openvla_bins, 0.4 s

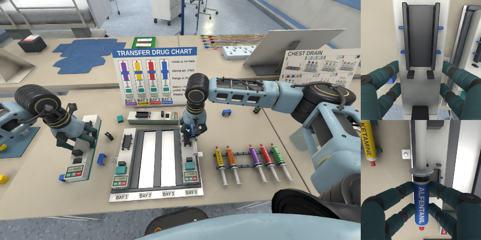R 52 44 584, 1 62 79, -100 5 -3, 14, tips 19 -14 129, 19 16 130, -19 16 130, -19 -14 130. L -363 84 527, -4 60 80, 99 -9 12, 50, tips 19 33 131, 19 -33 131, -19 -33 131, -19 33 131. Base. Camera 610, 0 -61 -79

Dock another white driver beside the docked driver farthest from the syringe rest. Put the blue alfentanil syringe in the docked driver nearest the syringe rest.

124 134 138 128 128 128 0 128 127 129 128 127 127 128 128 127 128 128 129 203 129 128 129 131 137 78 128 128 128 128 128 128 128 128 128 128 128 128 128 128 128
